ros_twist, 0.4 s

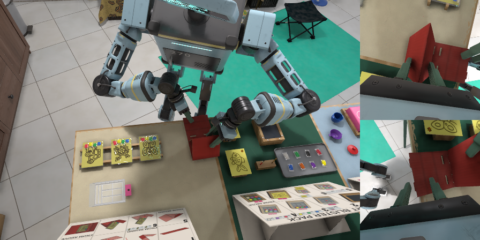R 336 49 23, 12 54 -83, 85 37 36, 48. L 456 160 66, 25 -38 -89, -92 -38 -10, 43. Base. Camera 946 73 969, -52 -6 -85, -21 98 6

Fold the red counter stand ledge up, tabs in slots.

right_twist: {linear: {x: 0.030, y: 0.013, z: 0.014}, angular: {x: 0.00, y: 0.00, z: 0.00}}
right_gripper: {position: 0.048}
left_twist: {linear: {x: 0.000, y: 0.000, z: 0.000}, angular: {x: 0.00, y: 0.00, z: 0.00}}
left_gripper: {position: 0.034}
cmd_vel: {linear: {x: 0.000, y: 0.000}, angular: {z: 0.000}}
